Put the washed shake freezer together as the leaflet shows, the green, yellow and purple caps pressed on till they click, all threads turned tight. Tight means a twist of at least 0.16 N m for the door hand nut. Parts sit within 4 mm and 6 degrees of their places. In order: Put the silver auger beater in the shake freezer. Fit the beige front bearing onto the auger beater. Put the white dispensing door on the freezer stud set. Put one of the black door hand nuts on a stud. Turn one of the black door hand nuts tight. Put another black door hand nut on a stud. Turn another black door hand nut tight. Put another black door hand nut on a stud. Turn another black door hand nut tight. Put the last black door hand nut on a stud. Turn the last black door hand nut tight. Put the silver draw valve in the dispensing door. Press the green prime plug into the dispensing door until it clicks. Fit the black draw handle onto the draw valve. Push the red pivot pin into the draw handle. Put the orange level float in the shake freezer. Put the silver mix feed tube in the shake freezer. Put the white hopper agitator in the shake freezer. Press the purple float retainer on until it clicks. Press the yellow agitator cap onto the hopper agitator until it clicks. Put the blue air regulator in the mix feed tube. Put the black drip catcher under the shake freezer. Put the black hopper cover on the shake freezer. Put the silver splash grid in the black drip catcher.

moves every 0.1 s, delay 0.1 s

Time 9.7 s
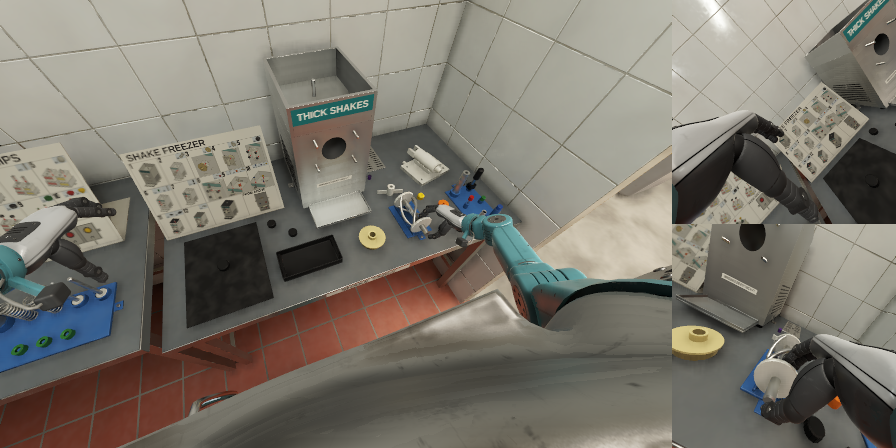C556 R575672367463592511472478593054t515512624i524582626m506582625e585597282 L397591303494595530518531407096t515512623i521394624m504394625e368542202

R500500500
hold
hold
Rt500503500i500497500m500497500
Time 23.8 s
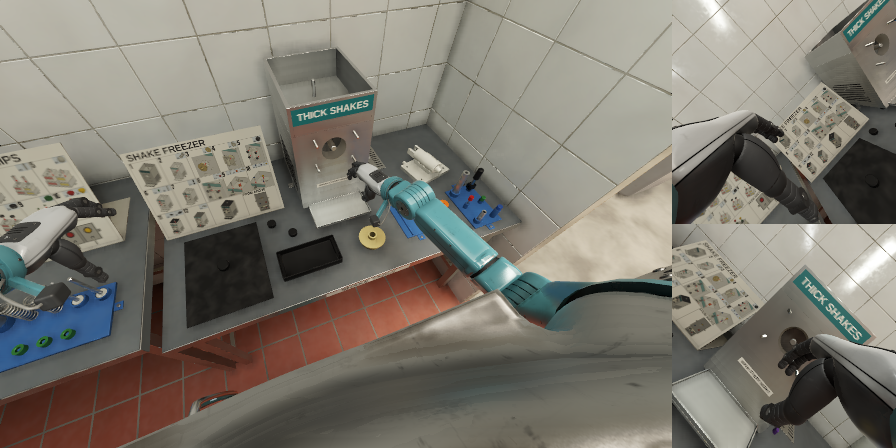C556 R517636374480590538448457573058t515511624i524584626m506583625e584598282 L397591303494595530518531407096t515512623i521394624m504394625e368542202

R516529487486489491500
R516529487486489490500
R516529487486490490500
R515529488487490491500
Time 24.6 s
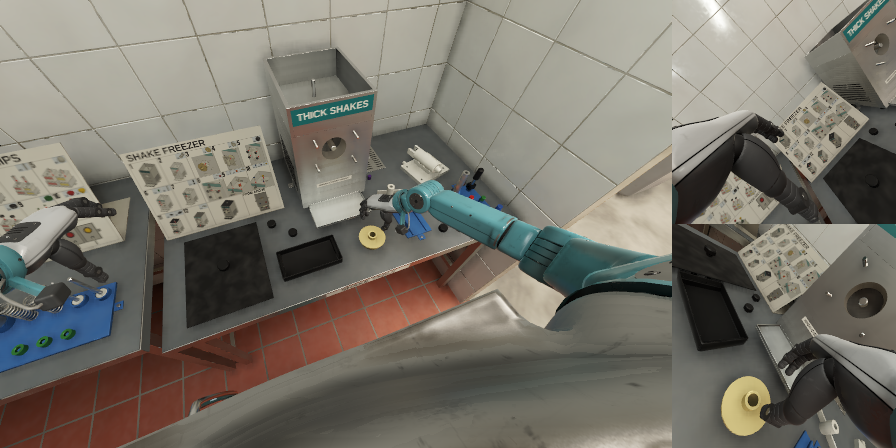C556 R530662363499600501423499563058t515511624i524584626m506583625e588588294 L397592303494595530518531407096t515512623i521394624m504394625e368542202

R500508500499500500500
R500502500
hold
hold
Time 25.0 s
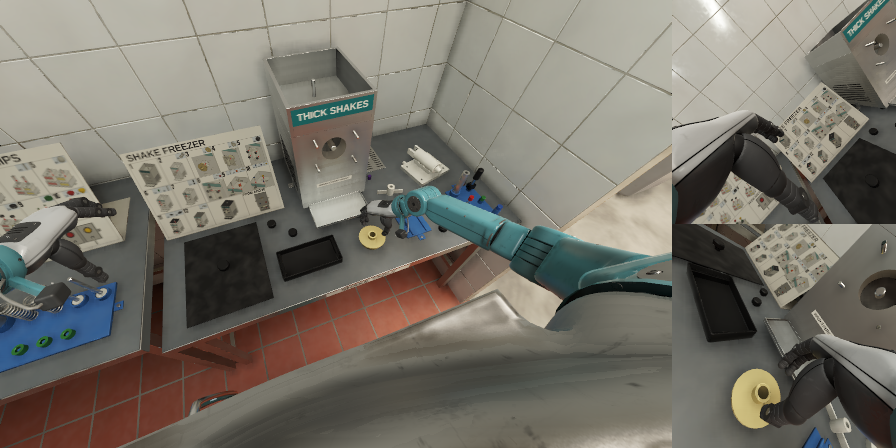C556 R530665362500600500422500563058t515511624i524584626m506583625e587589295 L397591303494595530518531407096t515512623i521394624m504394625e368542203

hold
R500506500t500505500i500495500m500495500
R500513500
R500519500t500505500m500495500
R500521500m500499500
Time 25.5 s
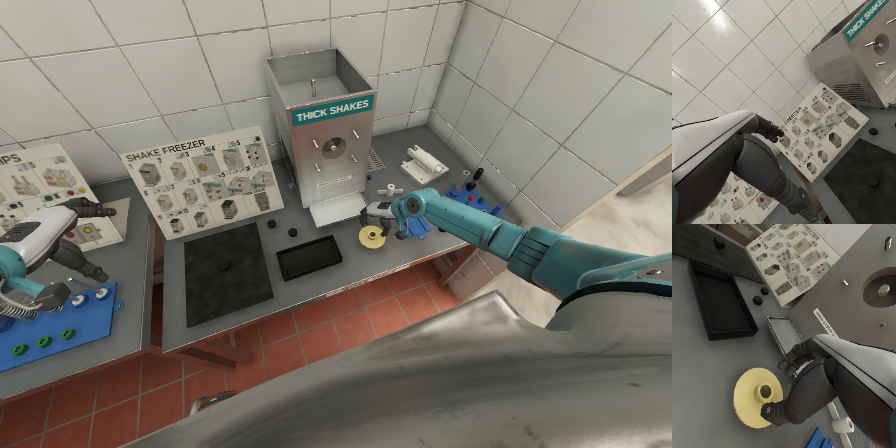C556 R530669362500600500422500563050t515514624i524579626m506579625e584590295 L397591303494595530518531407096t515512623i521394624m504394625e368542203

R500519500t500511499i499495499m500495499
R500515500t500501500i500499500m500499500
R500508500t500508499i500495499m500495499
Rt500496500i501500500m500501500
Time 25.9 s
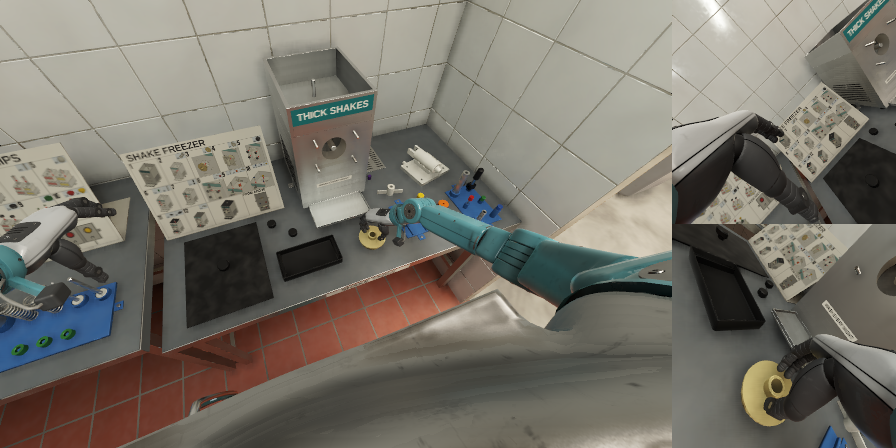C556 R530676362499600500422500563041t515520624i524577625m506576625e580592295 L397591303494595530518531407096t515512623i521394624m504394625e368542203

hold
hold
Rt500503500i500496500m500496500
hold
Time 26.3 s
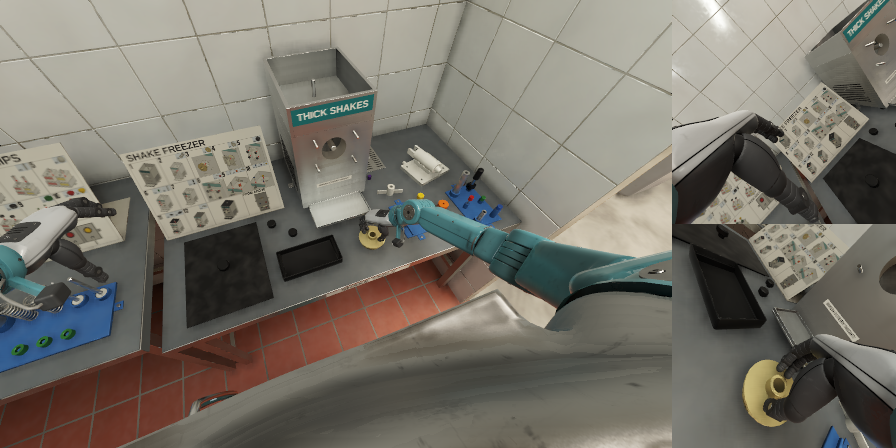C556 R530676362500600500422500563043t515518624i524576625m506576625e580592295 L397591303494595530518531407096t515512623i521394624m504394625e368542203

hold
Rt500503500i500496500m500496500
Rt500503500i500496500m500496500
Ri500496500
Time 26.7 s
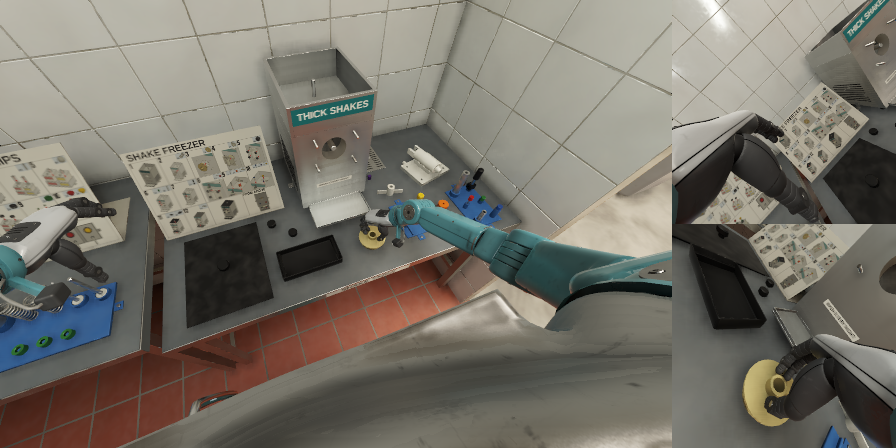C556 R530676362500600500422500563033t516522624i524570625m506570625e580592295 L397591303494595530518531407096t515512623i521394624m504394625e368542203

Rt500503500i500496500m500496500
Rt499503500i500496500m500496500
Ri500496500
R500501500t500500501i500501500m500499500
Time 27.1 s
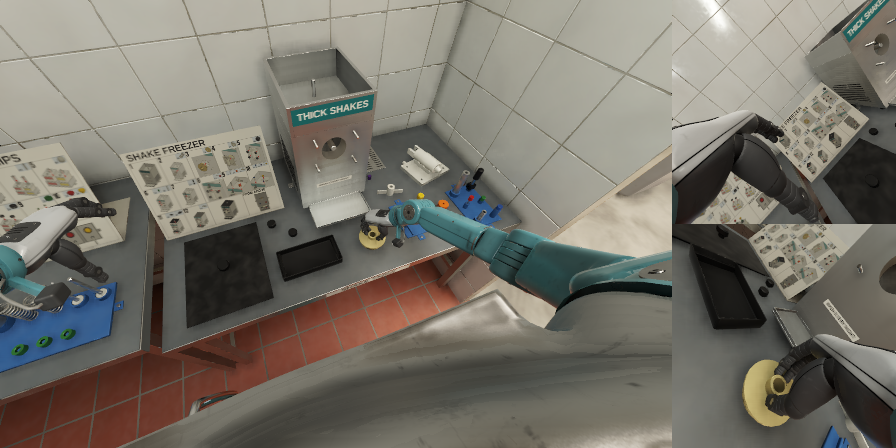C556 R530676362500600500422500563026t515525624i524566625m506566625e580592295 L397592303494595530518531407096t515512623i521394624m504394625e368542203

Rt501507499i499498499m500498499
Rt502515496i498494498m500494498
Rt502522493i498490497m500491496
R500500500t502520494
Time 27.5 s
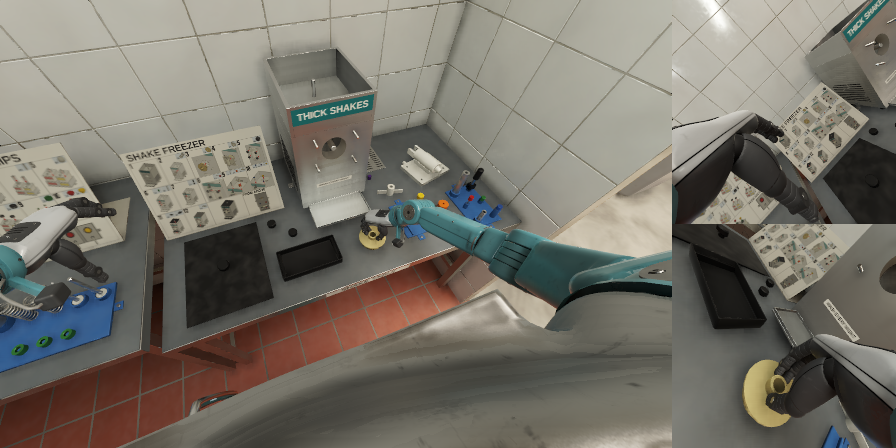C556 R530676362500600500422500563024t516527624i524566625m506565625e580592295 L397591303494595530518531407096t515512623i521394624m504394625e368542203

R500497500t501520494i499489497m499490496
R500491500m499490497
R499481501501499499500
R497470502503497498500t502520494
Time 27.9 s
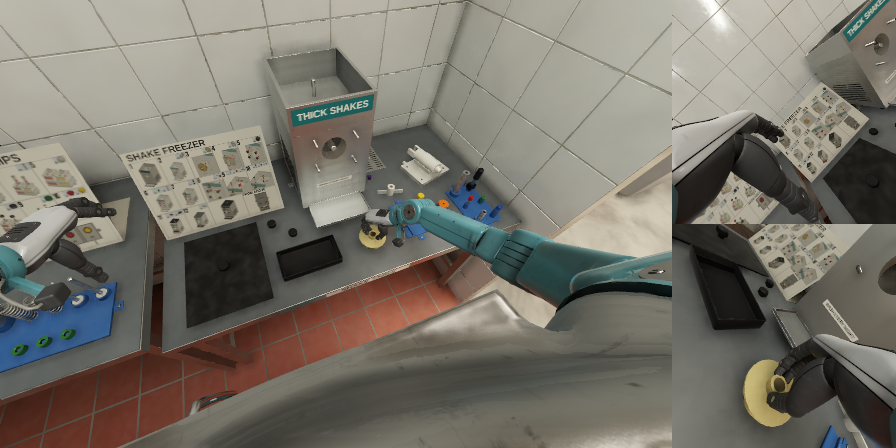C556 R530674362500600500422500563022t515528624i524565625m506565625e582591295 L397592303494595530518531407096t515512623i521394624m504394625e368542202

R495467503507494497500
R493472504511491495500
R491479505514489494500
R490484506515489494500
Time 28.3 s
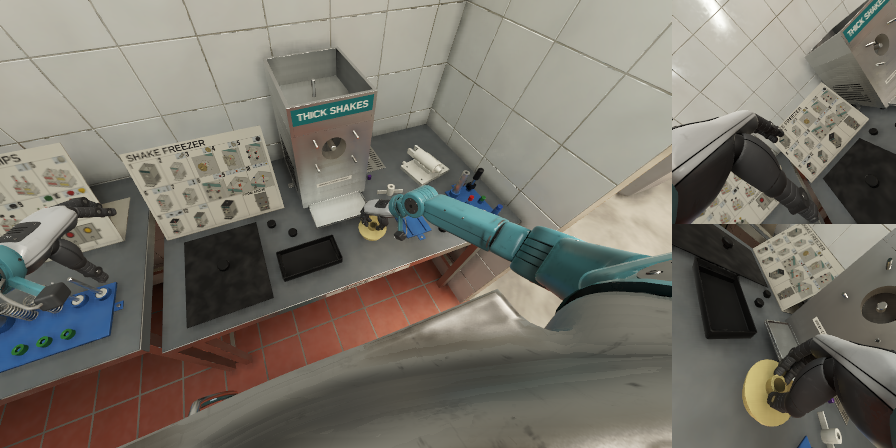C556 R528662364505599513416497555022t515528624i524564625m506564625e588588294 L397591303494595530518531407096t515512623i521394624m504394625e368542203

R491486505514489494500
R491486505514488493500
R491486506515488493500
R491486506515489494500
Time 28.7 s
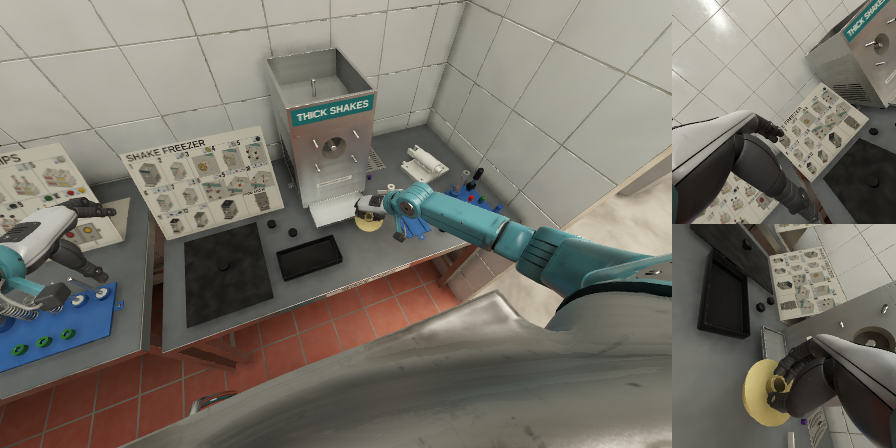C556 R523654368511592538407496537022t515528624i524564625m506564625e589588294 L397591303494595530518531407096t515512623i521394624m504394625e368542202

R491487505515489494500
R492487505515488493500
R492487506515488493500
R491486506515489493500
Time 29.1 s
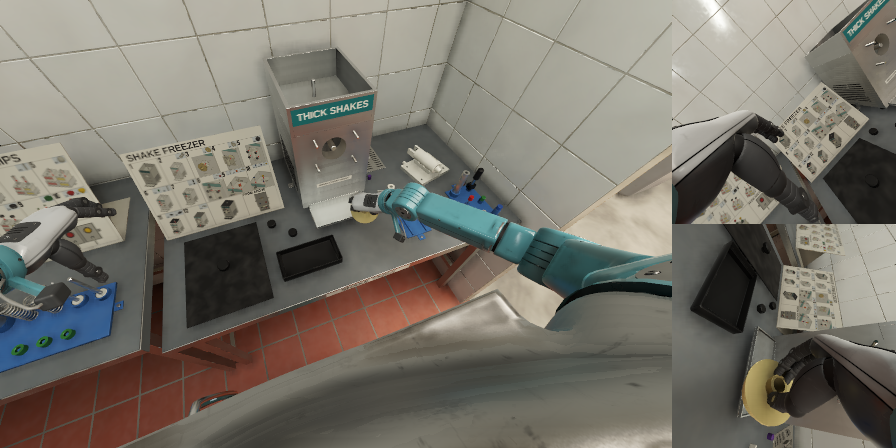C556 R520649371511581557402498521022t515528624i524564625m506564625e589588294 L397591303494595530518531407096t515512623i521394624m504394625e368542202

R491486506514489494500
R492487506514488494500
R493487506515488493500
R492487506515489493500
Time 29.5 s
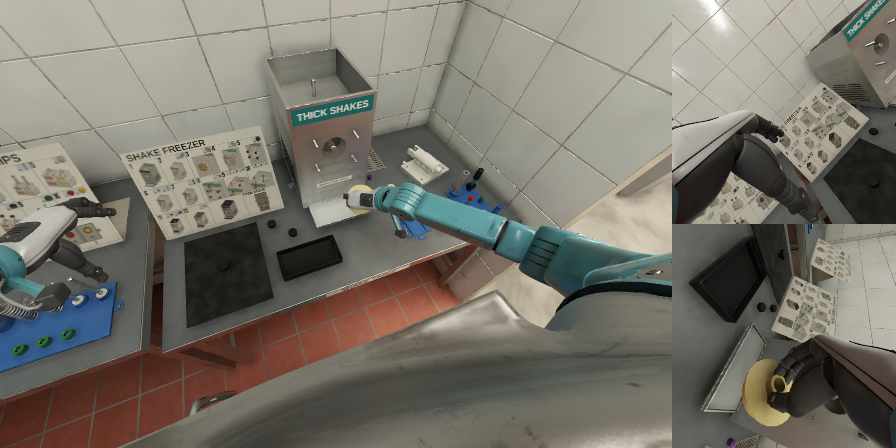C556 R517643374506566574400505505022t515528624i524564625m506564625e590587295 L397592303494595530518531407096t515512623i521394624m504394625e368542202

R492487507515489494500
R493487507515488493500
R494488507515488493500t504520494
R493487507515489494500
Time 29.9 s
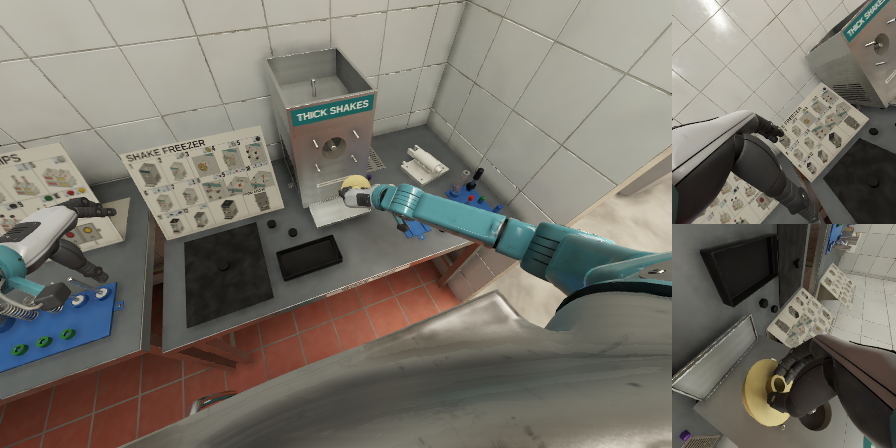C556 R513637378498548588402515490022t515528624i524564625m506564625e590585296 L397592303494595530518531407096t515512623i521394624m504394625e368542202

R492488507515489494500
R492488507515488493500
R493487507515488493500
R494487508514489493500
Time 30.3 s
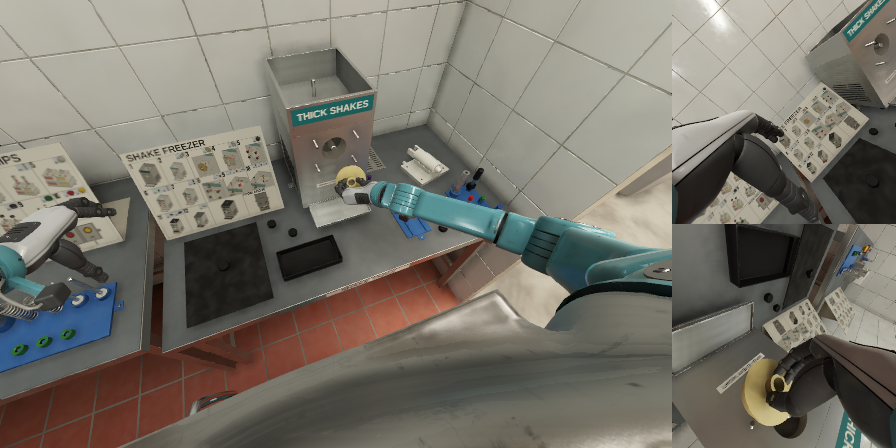C556 R509631381486528595407528478021t517528624i524565625m506564625e590583299 L397592303494595530518531407096t515512623i521394624m504394625e368542202

R494487508514489493500
R493488508515489494500t501520493
R492489511514489494500
R491489516512490494500
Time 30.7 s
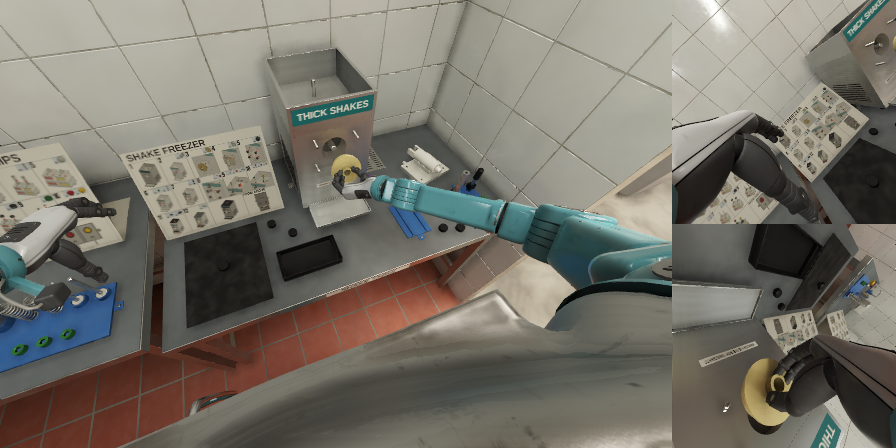C556 R506625384472509596414542471021t516528624i524565625m506564625e589580303 L397591303494595530518531407096t515512623i521394624m504394625e368542203

R492491518509493496500
R493496516
R495499511
R498499505500500500500
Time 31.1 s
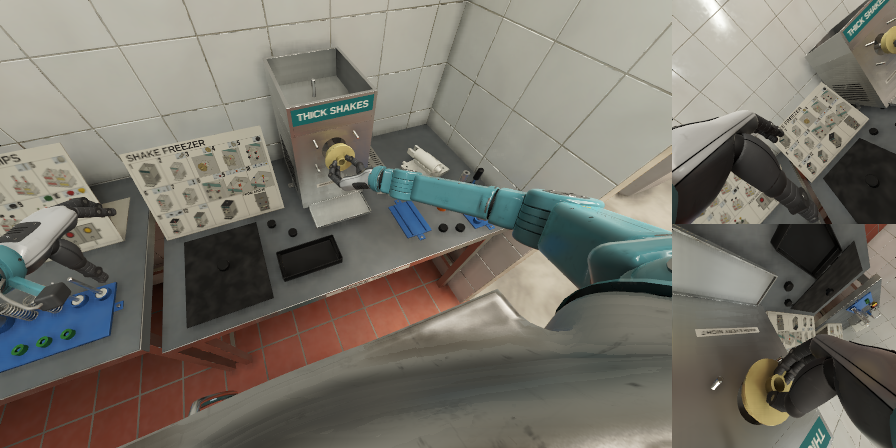C556 R502622392464501593419549469021t516528624i524565625m506564625e584578308 L397592303494595530518531407096t515512623i521394624m504394625e368542202

hold
Rt501519494m500491496
hold
hold
R500500500502500500500
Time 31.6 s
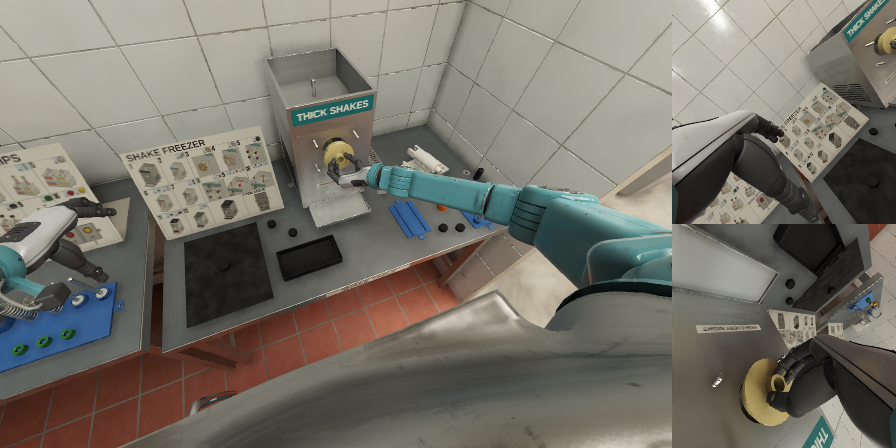C556 R502622392464501593419549468021t516528624i524565625m506564625e584577308 L397591303494595530518531407096t515512623i521394624m504394625e368542202

R499501501504499501500
R499501502506498502500
R499501503508498503500
R499502503509498503500
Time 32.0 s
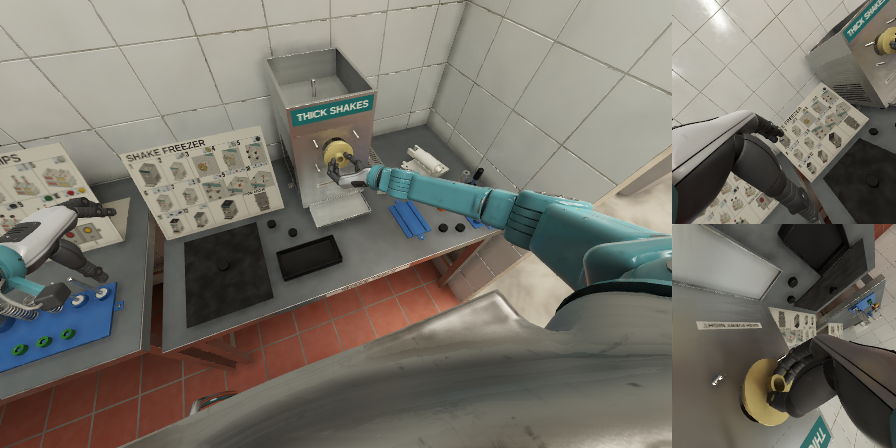C556 R502622392462494592419550470021t516528624i524565625m506564625e581582306 L397592303494595530518531407096t515512623i521394624m504394625e368542202

R499502502508498503500
R500502502506498502500
R500501502505499501500
R499501503
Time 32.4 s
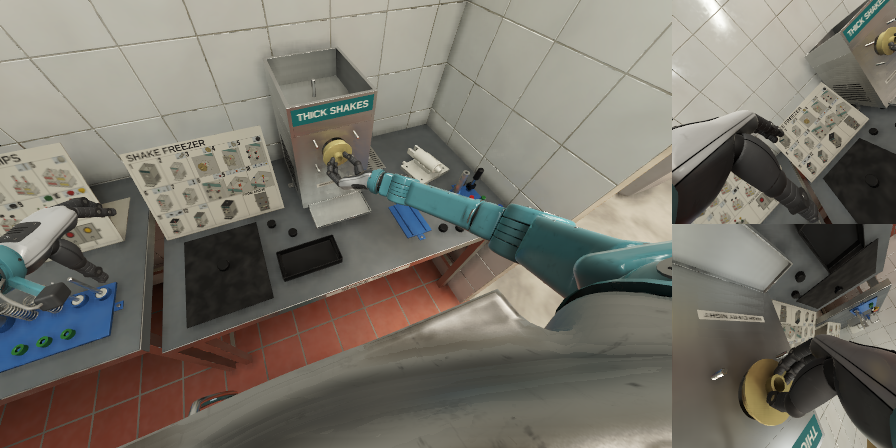C556 R501622394460483590418550473021t516528624i524565625m506564625e578586303 L397591303494595530518531407096t515512623i521394624m504394625e368542202

R498500504
R498500504
R499502501t500519494
R500502500499500500500
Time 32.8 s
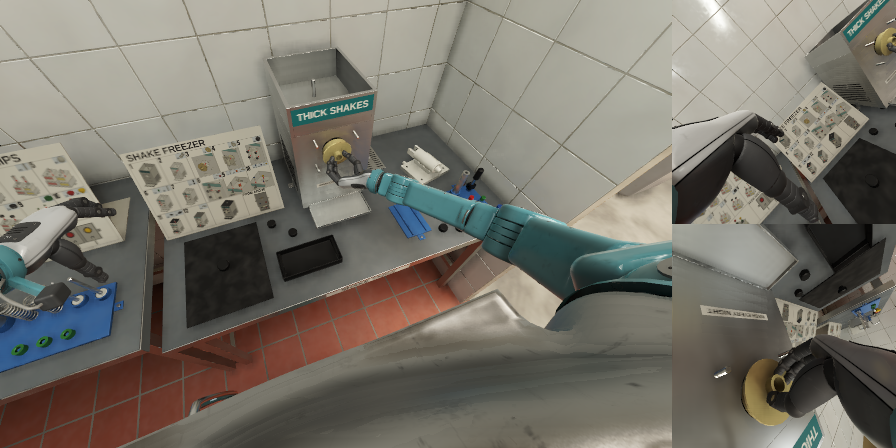C556 R501622395460481590418550474021t516528624i524565625m506564625e576586304 L397592303494595530518531407096t515512623i521394624m504394625e368542202

R500502501498500500500
R499498502495500498500
R499496503492500497500
R499495503492500497500
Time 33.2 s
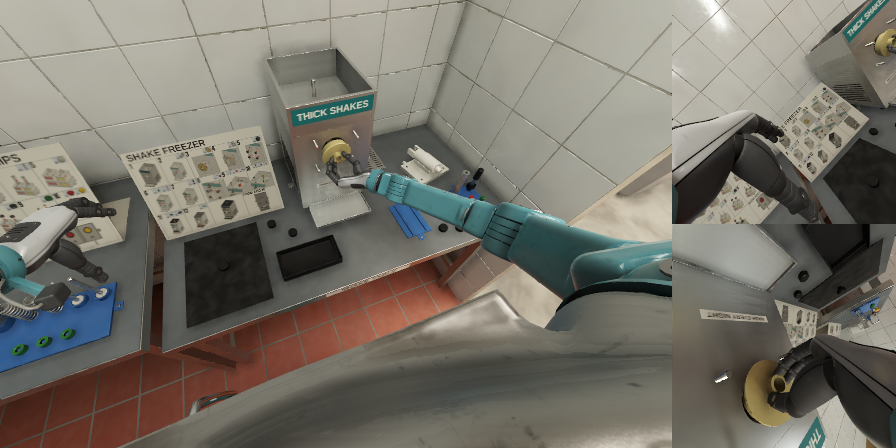C556 R500623395460487591418550471021t515528624i524565625m506565625e577583307 L397591303494595530518531407096t515512623i521394624m504394625e368542203

R499496503493500498500
R499498503
R499499503
hold
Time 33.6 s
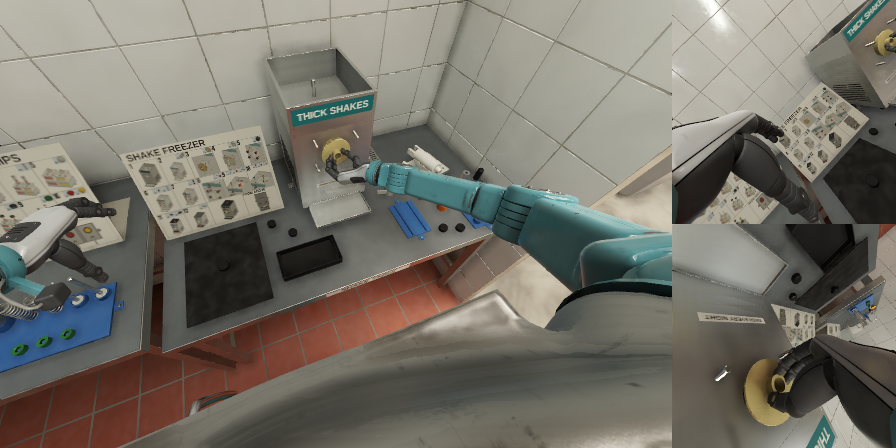C556 R500622397460495591420550467021t514528624i524565625m506565625e578579310 L397592303494595530518531407096t515512623i521394624m504394625e368542202

hold
hold
R499499503
R498500506
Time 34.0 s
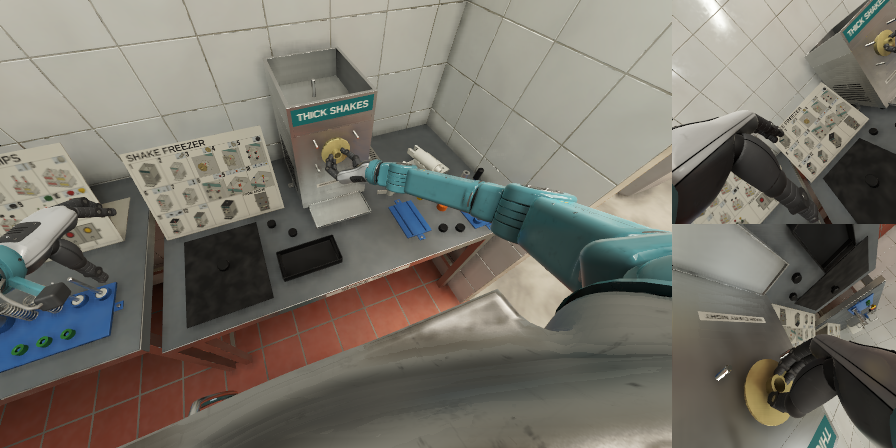C556 R500622397459495591420550467021t515529624i524565625m506565625e577578310 L397591303494595530518531407096t515512623i521394624m504394625e368542203

R497500507
R497500507
hold
hold
